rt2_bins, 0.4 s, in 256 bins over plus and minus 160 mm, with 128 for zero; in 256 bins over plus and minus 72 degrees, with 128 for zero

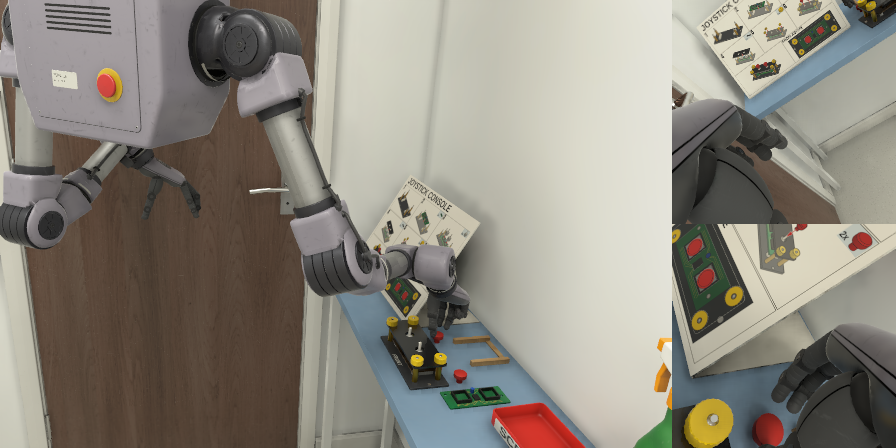R 434 -467 840, 0 0 -100, 99 -17 0, 35, tips 15 22 125, 23 72 125, 5 72 126, -11 40 66, -27 38 59. L 320 189 1019, 0 0 -100, -70 72 0, 96, tips 15 12 123, 26 -105 124, 5 -106 125, -16 -106 122, -40 -102 103. Base. Camera -721 -684 1484, 87 37 -34, 41 -91 6

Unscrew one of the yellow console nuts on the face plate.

0 100 128 159 128 128 82 161 128 128 128 128 128 128 128 128 128 128 128 128 128 128 128 128 128 128 128 128 128 0 128 128 128 128 128 128 128 128 128 128 128 128 128 128 128 128 128 128
